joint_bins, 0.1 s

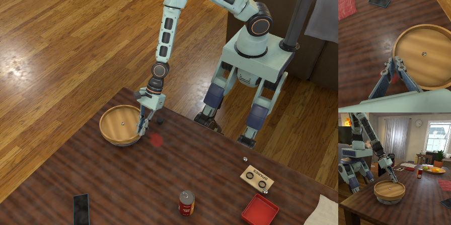R joints 51 51 29 111 28 -7 114, 584 -204 74, 54 0 -84, 0 -100 0, 6. Torso joints 334. Camera 1171 373 1147, -52 -38 -76, -58 81 -1

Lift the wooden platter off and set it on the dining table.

128 128 128 128 128 128 128 1 128
